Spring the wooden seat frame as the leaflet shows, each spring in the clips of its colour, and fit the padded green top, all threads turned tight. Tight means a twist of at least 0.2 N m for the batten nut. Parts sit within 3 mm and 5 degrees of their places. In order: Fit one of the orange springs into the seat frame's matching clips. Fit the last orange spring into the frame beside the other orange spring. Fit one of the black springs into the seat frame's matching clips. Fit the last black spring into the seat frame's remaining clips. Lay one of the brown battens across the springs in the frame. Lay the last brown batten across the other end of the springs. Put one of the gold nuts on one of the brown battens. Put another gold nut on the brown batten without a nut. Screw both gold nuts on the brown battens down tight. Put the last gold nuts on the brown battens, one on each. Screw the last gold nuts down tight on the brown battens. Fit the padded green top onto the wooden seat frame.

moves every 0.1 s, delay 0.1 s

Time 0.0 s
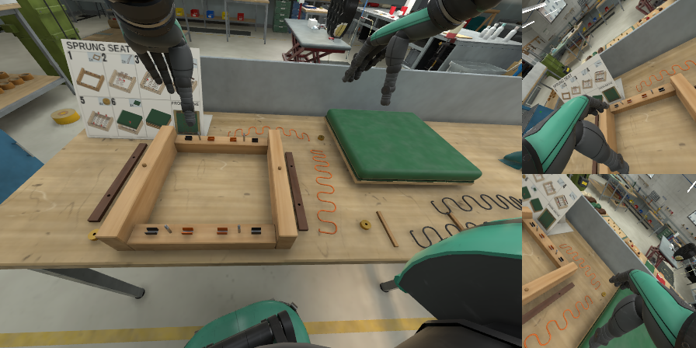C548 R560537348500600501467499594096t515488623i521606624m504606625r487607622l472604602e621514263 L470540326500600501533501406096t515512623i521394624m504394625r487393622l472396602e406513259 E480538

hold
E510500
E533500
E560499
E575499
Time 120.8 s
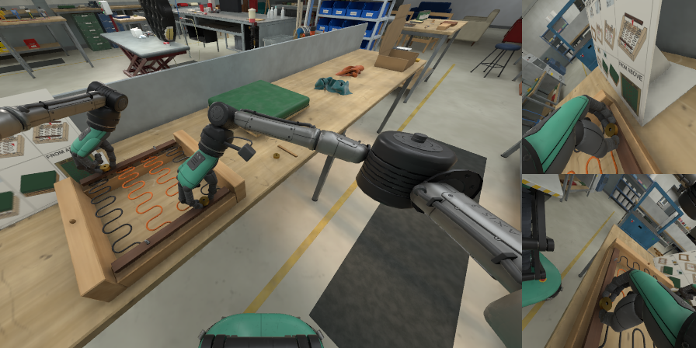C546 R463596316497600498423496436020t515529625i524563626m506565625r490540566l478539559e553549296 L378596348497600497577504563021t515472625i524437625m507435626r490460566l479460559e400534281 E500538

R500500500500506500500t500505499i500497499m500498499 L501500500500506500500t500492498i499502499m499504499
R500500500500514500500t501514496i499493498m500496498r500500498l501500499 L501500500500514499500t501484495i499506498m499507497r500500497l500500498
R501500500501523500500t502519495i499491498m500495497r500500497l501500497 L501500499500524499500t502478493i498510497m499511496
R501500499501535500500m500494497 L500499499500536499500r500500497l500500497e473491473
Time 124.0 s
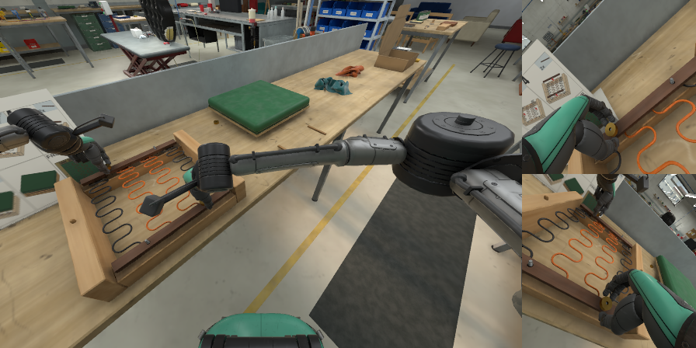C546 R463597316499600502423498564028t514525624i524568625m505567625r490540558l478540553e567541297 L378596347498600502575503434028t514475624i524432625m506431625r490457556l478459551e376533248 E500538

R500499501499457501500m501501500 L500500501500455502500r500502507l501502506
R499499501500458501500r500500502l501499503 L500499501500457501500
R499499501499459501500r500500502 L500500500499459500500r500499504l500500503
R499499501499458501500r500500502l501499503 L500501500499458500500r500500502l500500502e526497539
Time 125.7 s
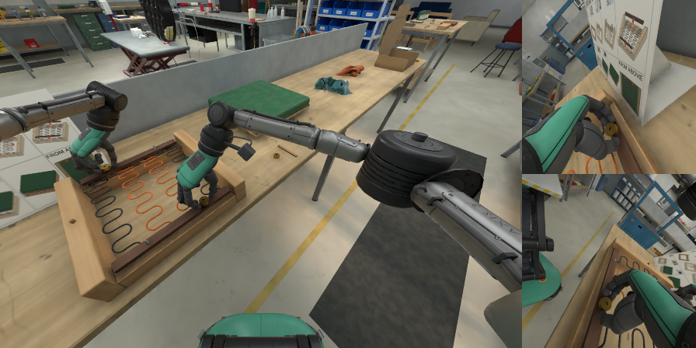C546 R463596316497600498423497436028t515525624i524568625m506568625r490540566l478539560e553548296 L378596348497600497577504564028t515475624i524432625m506431625r490460566l479460559e400534281 E500538

R500500500i500495500 L499500499i500504500m500510500
Rt500504500i500495500m500495500 L499500500500501500500t500495500i500505500m500504500
R500500500500501500500t500502500i500499500m500499500 Lt501500500i500505500m500498500
R500500500500503500500t501510497i499495498m500496498r500500498l501501498 L500500500500503500500i500505500
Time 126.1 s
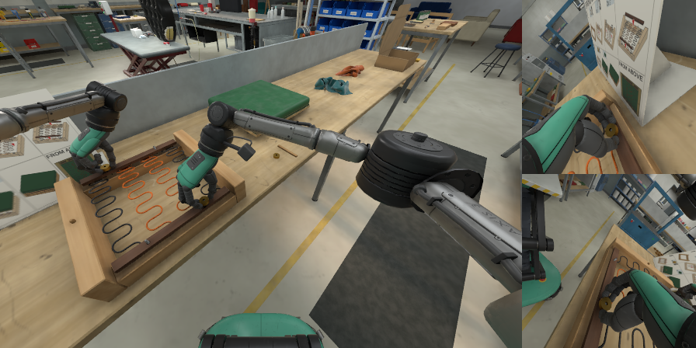C546 R462596316497600498423497436020t515528625i524564626m506564626r490540566l478539560e553548296 L378596348497600497577504563020t515472625i524437625m506436625r490460566l479460559e399534281 E500538

R501500501500505500500t502518494i499492497m500492496r500500497 L500500500500505500500t501492498i499502499m500506499
R501500500500513500500t502521493i499490497m499491496l501500497 L501500500500513500500t501484496i498505498m500509498r500500497l500500497e490492491
R501500500500522500500t502520493i498489497m499490496r500500497l501500497 L501500500500523500500t500488497i499503498m500507498
R501500499501533500500r500500497 L501499499500533499500t500488496i499505498r500500497
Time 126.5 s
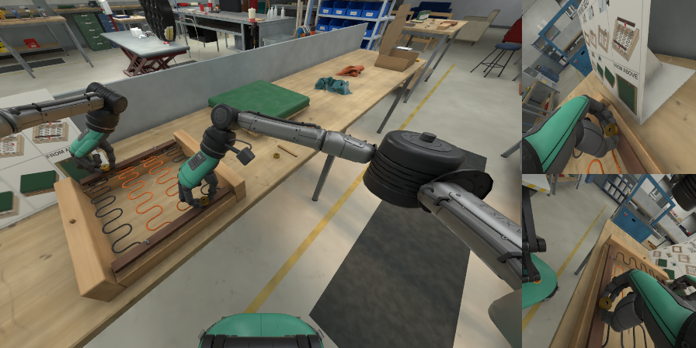C546 R463597316497600498412497452016t514531624i525563625m506563625r490540563l479539557e559549296 L378596348496600498588504547018t515470624i524437625m506437626r490460564l479460557e395532277 E500538

R500500499501542500500t503519494r500500497l500500498e532485499 L501500499500541499500t500486496i499507498m500507497r500500497l501499498
R500500499500545500500r500500497l500500498 L501500499500544499500t500485496m500508497l501499498
R501500499500543500500e518482499 L501499499500544499500r500500497l501499498
R501501499500542500500r500501497l500501498e510499499 L500500499500542499500t500482494i499509497m500510496r500500497l500500498
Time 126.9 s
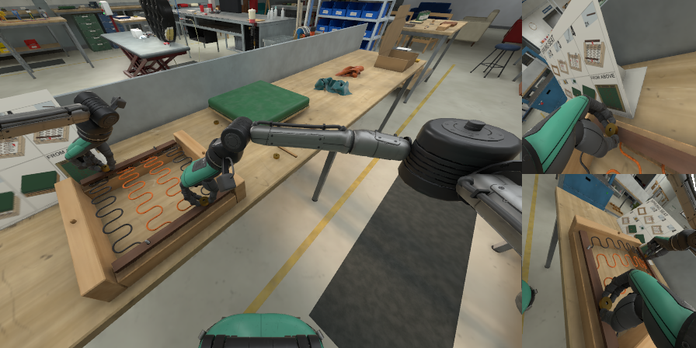C546 R463597316497600501400497504016t514531624i524563625m506562625r490540560l479539554e568544296 L378596348496600499600504495018t516470624i524437625m506437625r490460561l479460555e386530267 E500538

R500501499500543500500 L500500500501543499500t500480493i498510497l500500498
R500500500500545500500 L501500499501544499500t500479493m499511496r500499497l500500498e481504460
R500500500500548500500i498489496r499501499l500501498 L501499499500547499500l500499498
R500500500500552500500 L500500499500550499500t501480493m499511495
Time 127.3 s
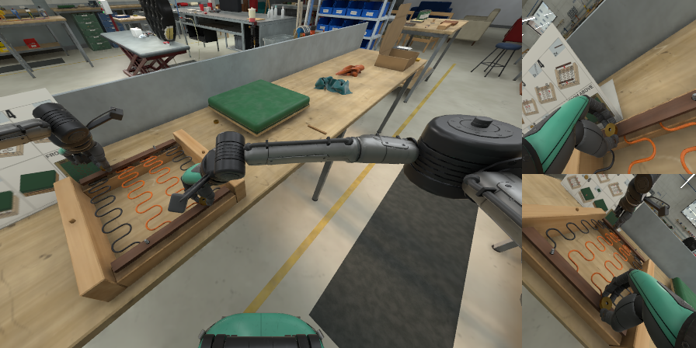C547 R463596316497600502427497569016t514531624i524563625m506562625r490541557l479541552e568543296 L378596347497600501571503430017t515469624i523437625m506437626r490459557l479459552e376532247 E500538

R500500500500551500500 L500500499500549499500
R500500500501546499500r500501499l500501499 L500500499500545499500r500498499
R500500500501542499500 L500500499500541499500
R500500500500540499500 L499500499500539498500
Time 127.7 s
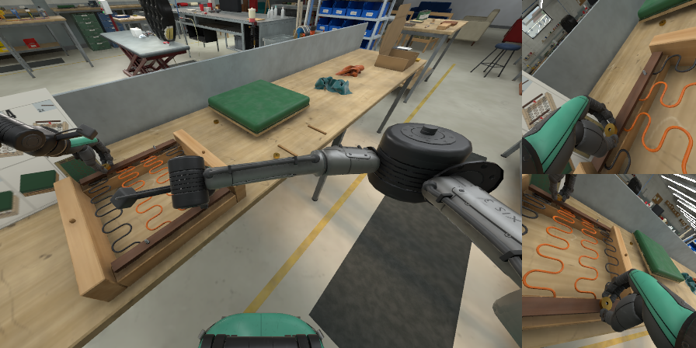C546 R463596315499600504479496598016t514531624i524562625m506562625r490542556l478542551e557546297 L378596347498600502519503402017t515469624i523438625m505437625r490458556l478458551e374534239 E500538

R500499500500538499500e462505494 L499500500500536499500
R500499500500525499500t505520493r500501500 L500499501501524499500
R500500500500510499500
Rt505518494i498491497m500493497 L500499500500502500500
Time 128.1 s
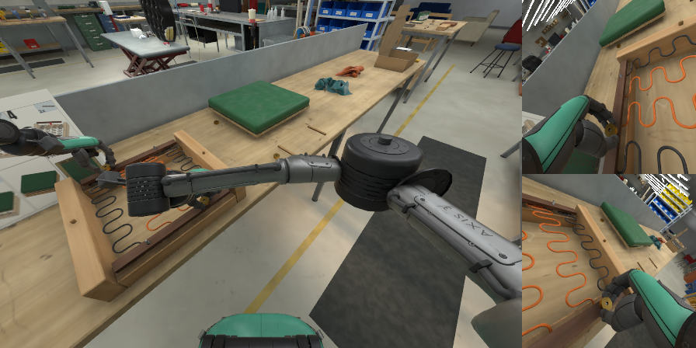C546 R463597316500600504521496598016t514531624i524562625m506562625r490543556l478542551e543549295 L378596347501600503478503403017t515470624i523438625m505437625r490457556l478458551e374534239 E500538

Rt505520494i498489497m500492497 Lt499482494i500508497m500510496
Rt504514496i498492498m501494498 Lt499486496i500506498m501508497
Rt503511497i498494498m501496499 Lt499489497i500505499m501506498
R501499501t501504499i499498499m500498499 L500499500500499500500t500496499i499502500m500503499
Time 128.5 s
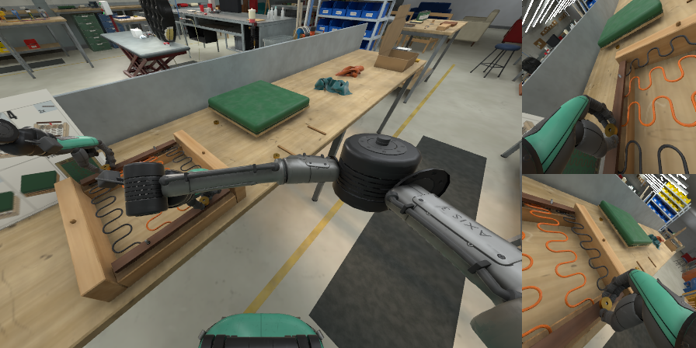C546 R463597316501600504522496598017t515530624i524563625m506562625r490543556l478542550e542549295 L378596347501600503477503403018t514470624i524438625m506437625r490457556l478458551e374534240 E500538

R501499501500497500500t500500499i500500499m499500500 L501499500500497500500t501500500i499499500m499500500
R501500500500488500500t500499500i500501500m499501500 L501500500500489500500t501500500i499498500m499499500
R501500500500479500500t500499500i500502500m500502500 L501500500500479501500t501501500i499498500m499498500
R501500500499470500500t500499500i500503500m500503500 L501500500500470501500t500502500i500497500m500498500
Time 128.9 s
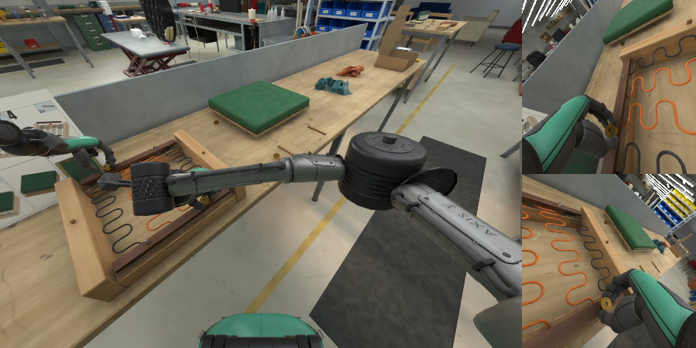C546 R463597316500600504510496599021t515528624i524564625m505563625r490543556l478542550e544549295 L378596347500600503489503401021t515472625i523437625m505436625r490457556l478458551e374534239 E500538

R501500500499464500500t500498500i500503500m500503500e534492504 L501499500500464500500t500503500i500497500m500497500
R501500500500460500500 L500499501500460500500m500497499
R501500500500455500500r500499501l500499501 L500499501500455501500e504494520
R501500500499451500500i500501500m501501500r500498504l501497503 L500499501500450501500i500499500m500500499r500501502l500501501
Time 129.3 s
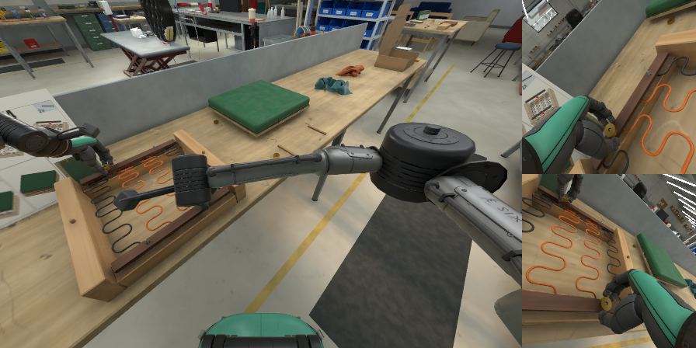C546 R463597316499600504458496591026t515526624i524567625m505566625r490543556l478542551e557546297 L378596347499600502540503409027t515474625i523434625m505432625r490457556l478458551e374534239 E500538

R501500501499451501500m501502500r500499503l500499504e531492497 L500499501500450501500i500499500m501500501r500503503l500501504
R501500501499452501500r500499507l501498504e521487498 L500500501500453501500m501500501r500502506l500501503e515491540
R500499501499455501500r500499505l501499505 L499500501499455501500i501499500r500501504l501501506
R499498501499458501500r500499505l501499504 L499500500499457501500r500500503
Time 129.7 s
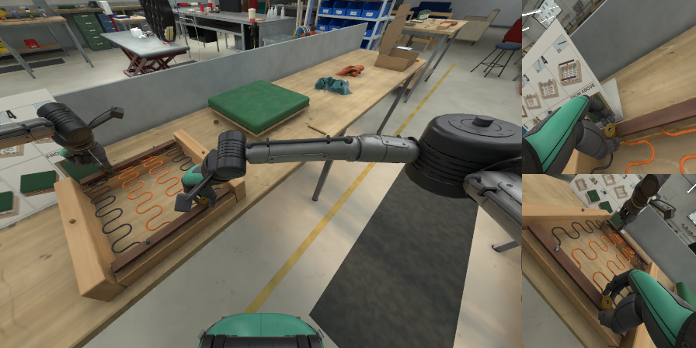C546 R463597316498600502409498542027t515526624i524568625m506568625r490541562l478539555e570542296 L378596348497600502590504456028t515475625i523433625m506432626r490460561l478460554e378531252 E500538

R499499501499459501500 L500501499499458501500r500500502
R499499501500457501500r500500502l500500502 L500500500499457501500r500500502l500500502e527499540
R499499501500454501500 L500500500499454500500r500500502
R499500500500454501500 L500500501499455500500r500500502
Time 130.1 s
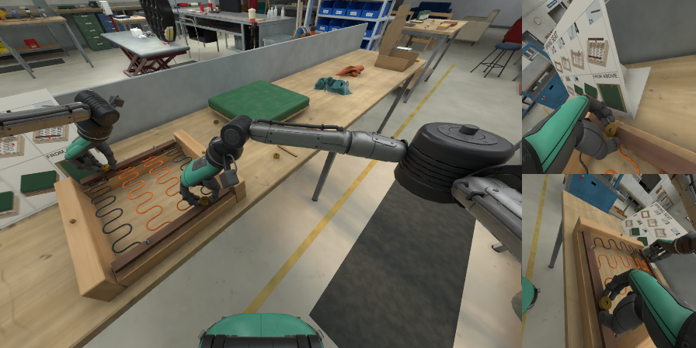C546 R463597316497600500403497474028t515526624i524568625m506568625r490540566l479539559e564547296 L378596348496600500597504526028t515475625i524432625m506432626r491460564l479460559e390530272 E500538

R499500500499458501500 L500501500499459500500r500500502
R499499500500470500500 L500500499499471501500
R499499499500486500500 L500499499500487501500
hold
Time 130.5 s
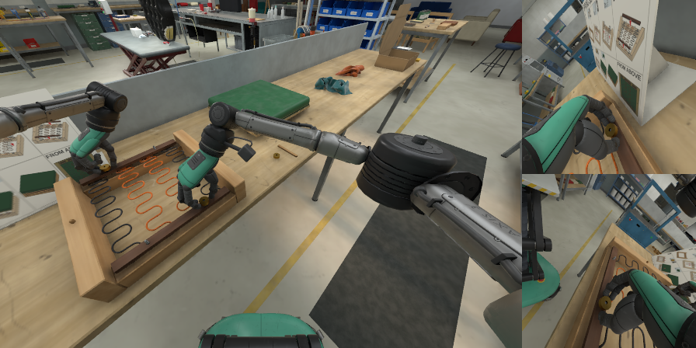C547 R463597316497600498423496436028t515526624i524568625m506568625r490540566l479539559e554550296 L378596348497600497577504563028t515475625i524432625m506432626r491460566l479460559e399533280 E500538

Ll500501500
hold
L500500500
hold
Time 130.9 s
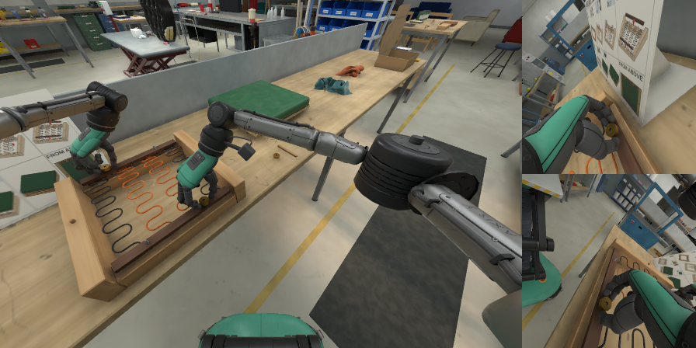C546 R462597316497600497423496436028t515526624i524568625m506568625r490540566l479539559e553550296 L378596348497600498577504563028t515475625i524432625m506432626r491460566l479461559e399534281 E500538

R500500501
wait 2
Lt500499500i500501500m500501500
R501500499t500505500i500496500m500495500 L500500500t500494500i500505500m500505500
Lm500505500
Ri500496500m500495500 Lt500495500i500505500m500506500
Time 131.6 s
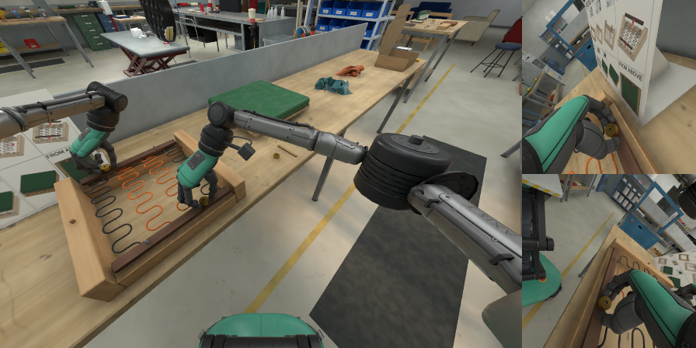C546 R463597316497600498423496436023t515528624i524566625m506566625r490540566l479539559e553550296 L378596348497600498577504563023t515472625i524435626m506434626r491460566l479461559e400534281 E500538

R500500500501501500500t500501500i500501500m500499500 L500500500500501500500t500500499i500505500m500501500
R500500500501503500500t501507498i499497499m500496498r500500499 L500500500500503500500t501492498i499503499m500504498
R500500500500506500500t501515495i499493498m500493497r500500497l501501498e507496501 L501500500500506499500t501484495i498506498m500508496r500500497l501499498
R500500500499514500500t502521493i498489497m499490496 L501500500500514499500t502477492i498509496m500510495
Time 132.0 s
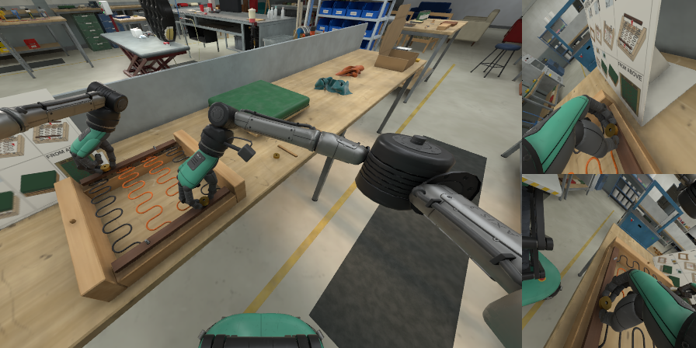C546 R463597316497600498422497437020t515529624i524566625m506564625r490540566l479539559e554550296 L378596348497600498579504562019t515471624i524438626m506436626r491460566l479461559e399534281 E500538

R501499500500524500500r500500497l501500497 L501499499500523500500t501479493l501499497e482490483
R501499499501535500500i498489497r500500497l500500497 L501499499500535500500i499510497m499511496r500500497
R500499499501544500500r500500497 L501499499500543499500l500500498
R500500499500546500500r500500497l500500498 L501499499500545499500r499500497l500500498
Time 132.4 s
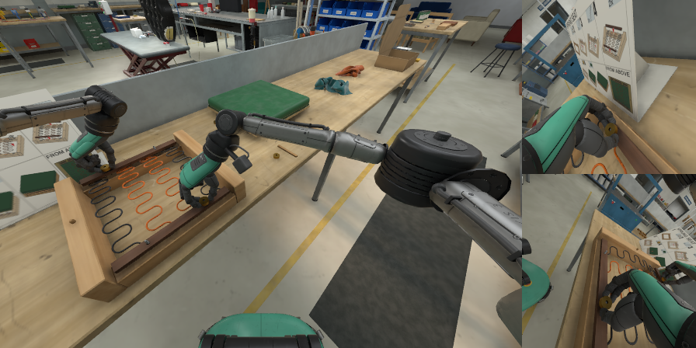C546 R463597316497600499406497466016t515532624i524565625m505562624r490540562l479539556e563548296 L378596348496600498594504533017t516469624i524438625m506436625r491460562l479460556e392531274 E500538

R500500499499543501500r500500497l500501498e517486499 L500500499500542499500e475497464
R500500499500542501500e509500498 L500500499500541499500r500500497l500500498
R500500499500543500500r500501497l500501498 L501500499500542499500
R499500500500545500500 L500499499501544499500r500499498l500499498
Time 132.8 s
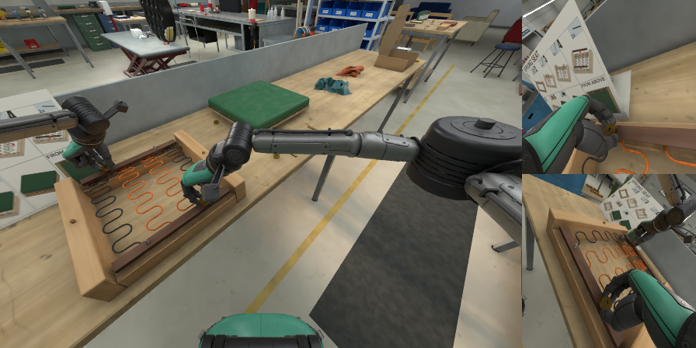C546 R463597316497600502407496536016t514532624i524564625m505562624r490540559l479540553e571544296 L378596348496600500593504464016t516468624i524438625m506436625r490460559l479460554e379530255 E500538

R499500500500548500500 L500500499501547499500
R499500500500552499500r499501499l500501499 L500500499500550499500
R499499501501550499500 L500500499500549499500t500481493r500499499l500499498
R499499501501546499500e459505501 L500500499500545499500
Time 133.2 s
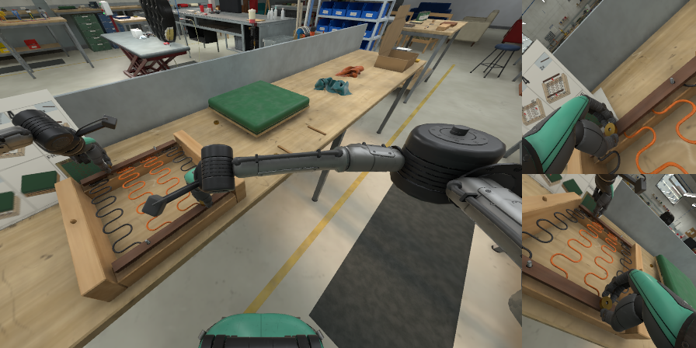C546 R463597316498600503452497588016t513531624i524563625m505561624r490541557l478541552e560547297 L378596348498600502548503412016t516468624i524438625m505436625r490459558l478459552e374534241 E500538

R500499501501543499500t505520493r500502499 L500500499500541498500
R500499501500541499500 L499500500500538498500m500512495r499499499
R500499501500535499500 L499499500501533499500
R500499501500520499500 L500499500501519499500
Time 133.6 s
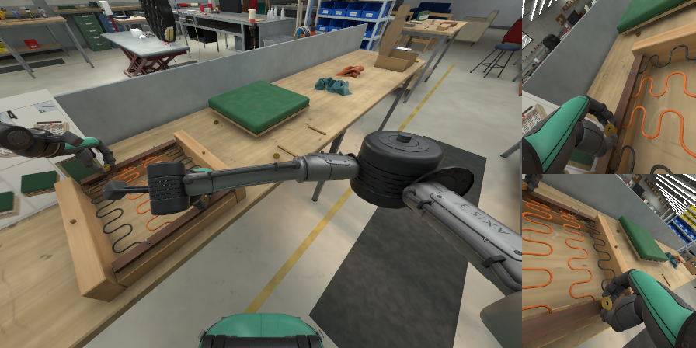C546 R463597316500600504509497599016t513531624i524563625m505561624r490543556l478542551e545550295 L378596347500600503492503400016t515468624i524439625m505436625r490458556l478458551e374534239 E500538

hold
L500499501500501500500
hold
hold
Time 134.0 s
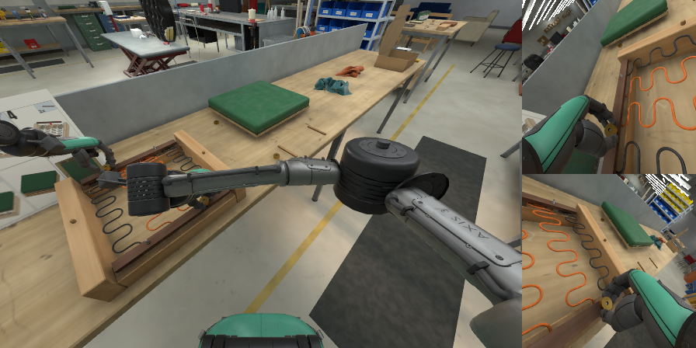C546 R463597316500600504520496598016t513531624i524563625m505561624r490543556l478542551e543550295 L378596347501600503481503402016t515469624i524439625m506437625r490458556l478458551e374534239 E500538

hold
hold
Rt506520493m501494498
hold
L500499501
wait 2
Rt504513496i498493498m500496498 L500498501500499500500t500486496i499505498m500507497r500499500
R501499502500497500500t501503500i500498500m500499500e503495502 L500498501500496500500t500497499i500501499m500502499r500499500
R501499502500488500500t500499500i500501500m500501500 L500499501500488500500t500501500i500499500m500499500r500501500
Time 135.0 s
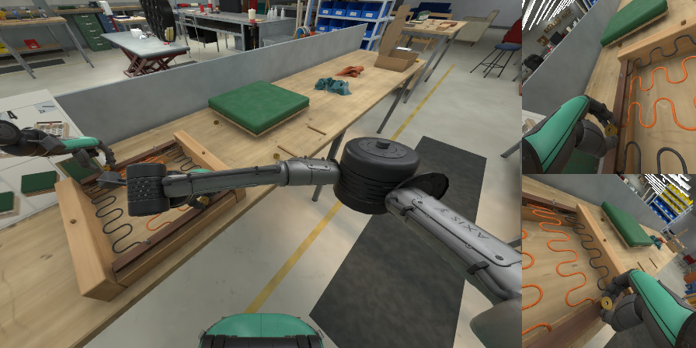C546 R463597316501600504520496598017t513531624i524563625m506562625r490543556l478542551e543550295 L378596347500600503481503402016t515470624i524439625m506437625r490458556l478458551e374534239 E500538

R501499501499478499500t500499500i500502500m500502500 L501499500499478500500t500501500i500498500m500498500r500501500
R501500501499468499500t500500499i500503500m500503500 L501499500499469501500t500501500i500497501m500498500
R501501501499463499500t500500499i500503500m500503500 L501500500500464501500t500502500i500497500m500498500
R502500501499458500500t500499499m500503500e539492501 L501500501501459501500t500503500i500497500m500497500
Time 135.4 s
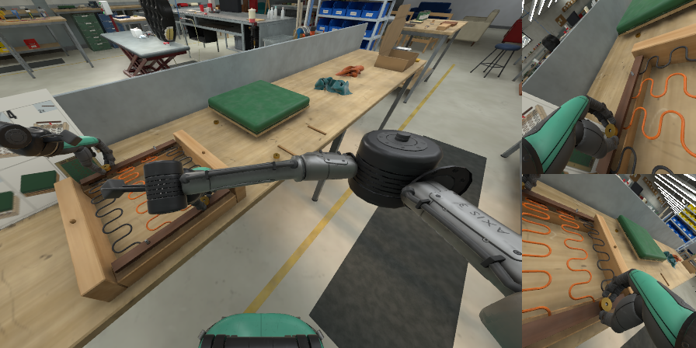C546 R463597316500600504491496599022t514527624i524565625m506564625r490543556l478542551e551548296 L378596347500600502510502401021t514472624i524437625m506434625r490458556l478458551e374534238 E500538

R502500500499452500500 L500500501500453501500
R502500500499449500500 L500499501500449501500i500497500m500499500r500501502l500501502
R501501501499450500500i500501500m500501500r500498504l500499502e527490498 L500500501500451501500t501500500r500501504l500501503e513491538
R500500502499453500500t501499501m500501500r500499503l501497503 L500500501500454501500i500498500l501502506
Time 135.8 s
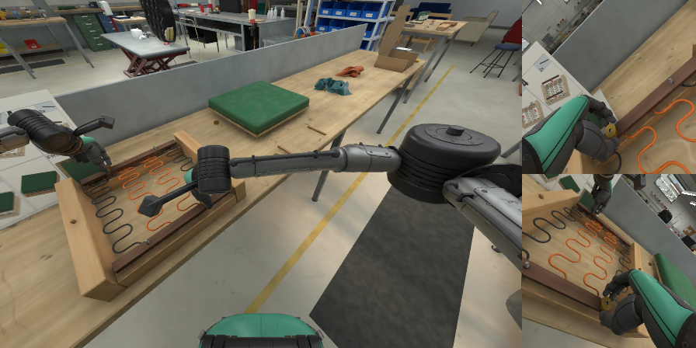C546 R463597316498600502425497566026t514526623i524567625m506567625r490543556l478542551e569544296 L378596348498600503575503434027t514475624i524433625m506432625r490459557l478459552e377532250 E500538

R500499502500456501500r500498507l501498505 L499500500499456501500r500501506l500500504
R500498501499457501500m500501500r500500504l500499503 L500501500499458501500l500500502
R500499501499457501500t501500500r500500504l500500502 L500500500499458500500m501500500r500500504l500500502
R499499501499455501500r500500502l500500502 L500500500499456500500r500500502e528498539
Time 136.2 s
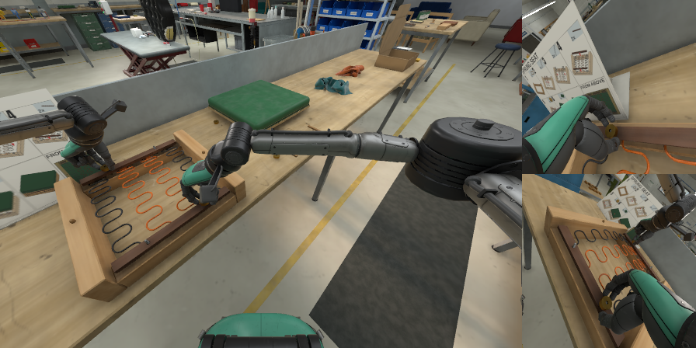C546 R463597316498600501400498508028t514525624i524568625m506568625r490541562l478539556e569545296 L378596348496600501599504490027t515474624i524432625m506432625r490460564l478460556e385531265 E500538

R499500500499454501500r500500502 L500501500499455500500r500500502
R499499500499456501500r500500502 L500499501499457501500l501500501
R499499500500462500500l501500502e464502501 L500500499499463501500l501500501
R499499500500477500500r500499501 L500500499499478500500
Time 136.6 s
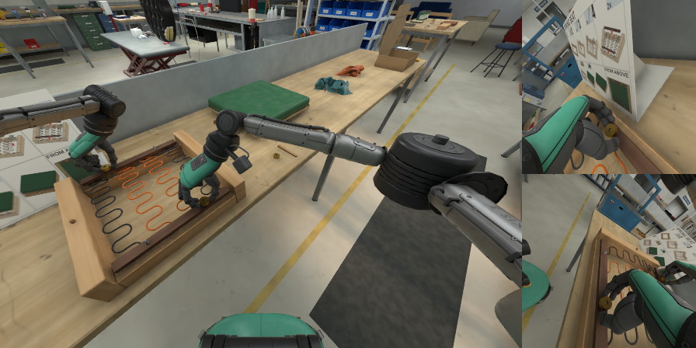C546 R463597316497600498412496453028t515525624i524568625m506568625r490541564l478539558e559550296 L378596348497600499589504545027t515474624i524432625m507432625r490460566l478460558e394532276 E500538

R500499499500491500500r500499501 Ll500501501
L501499499500499500500
hold
L500499500
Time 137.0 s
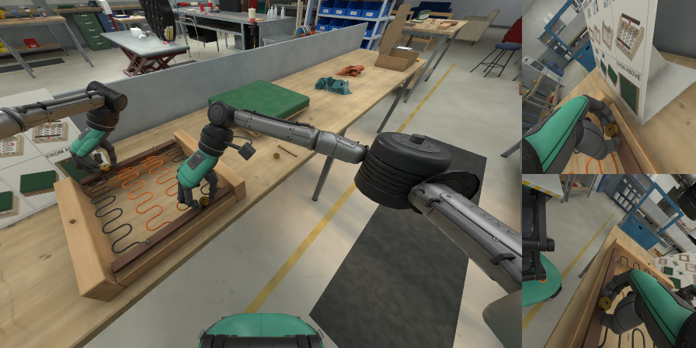C546 R463596316497600497424496435028t515525624i524568625m506568625r490540566l479539559e553549296 L378596348497600497579504562027t515474624i524432625m507432625r490460566l478461559e399534281 E500538

Rt500502500i499498500m500498500 Lt500497500i500502500m500503500
R500500501t500508500i499496500m500496500 Lt500495500i500504500m500505500
R500500501501501500500t500504500i500496500m500496500 Li500504500m500505500
Rt500504500i500501500m500496500 L500500500500501500500t500496500i500504500m500501500
